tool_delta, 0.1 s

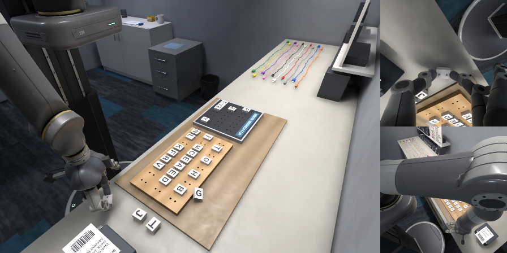R -265 555 382, 12 99 2, -23 1 97, 29, tips 0 -28 176, 30 114 165, 0 24 178, -30 113 166. Camera 1373, -1 60 80, 100 2 0

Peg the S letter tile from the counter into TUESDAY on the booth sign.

R486507487506511493485t500507498i500492505m500490497r500492505
